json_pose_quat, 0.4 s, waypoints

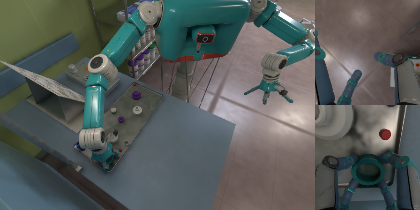R 509 -555 871, 1 0 -100, 100 0 1, 50, tips 0 -31 123, 33 0 123, 0 33 123, -31 0 123. L 419 273 993, 27 28 -92, 66 -75 -4, 36, tips 0 25 124, 96 0 108, 0 -24 123, -96 0 108. Base. Camera 762 -400 1578, -57 16 -81, 22 98 3
{"right": {"position": [0.509, -0.555, 0.871], "rotation": [0.003, 0.706, 0.708, 0.005], "gripper": 0.050, "thumb": [0.000, -0.031, 0.123], "index": [0.033, 0.000, 0.123], "middle": [0.000, 0.033, 0.123], "ring": [-0.031, 0.000, 0.123]}, "left": {"position": [0.419, 0.273, 0.993], "rotation": [0.087, -0.918, -0.342, -0.180], "gripper": 0.036, "thumb": [0.000, 0.025, 0.124], "index": [0.096, 0.000, 0.108], "middle": [0.000, -0.024, 0.123], "ring": [-0.096, 0.000, 0.108]}, "base": [0.000, 0.000, 0.000]}

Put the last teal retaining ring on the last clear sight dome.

{"right": {"position": [0.502, -0.552, 0.910], "gripper": 0.035, "thumb": [0.000, -0.016, 0.118], "index": [0.008, 0.000, 0.114], "middle": [0.000, 0.009, 0.114], "ring": [-0.009, 0.000, 0.114]}, "left": {"position": [0.418, 0.273, 0.993], "rotation": [0.086, -0.917, -0.343, -0.186], "index": [0.096, 0.000, 0.109], "middle": [0.000, -0.025, 0.123], "ring": [-0.096, 0.000, 0.109]}}
